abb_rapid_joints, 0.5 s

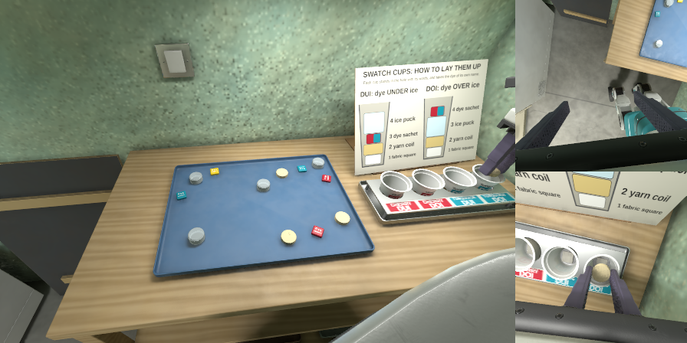R joints 71 91 -71 44 90 -91 -30, 249 -786 87, -1 0 -100, -30 -95 0, 35. L joints -8 140 42 92 -36 107 -146, 342 278 426, 0 0 -100, 0 -100 0, 128. Torso joints 376. Base. Head -28 43. Camera 143 -39 491, 65 -34 -68, -47 -88 0
T_ROB_R: MoveAbsJ [71.5,91.4,-71.3,43.9,89.8,-90.8,-30.0], vmax, fine, tool0;
T_ROB_R: g_MoveTo 34.9;
T_ROB_L: MoveAbsJ [-8.5,140.4,42.2,92.2,-36.2,106.5,-145.5], vmax, fine, tool0;
T_ROB_L: g_MoveTo 128.0;
Set_torso [376.5];
Set_base [0.0,0.0,0.0];
Set_head [-28.0,43.0];

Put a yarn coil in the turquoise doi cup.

T_ROB_R: MoveAbsJ [70.9,91.4,-71.8,43.9,90.6,-90.0,-30.0], vmax, fine, tool0;
T_ROB_R: g_MoveTo 49.9;
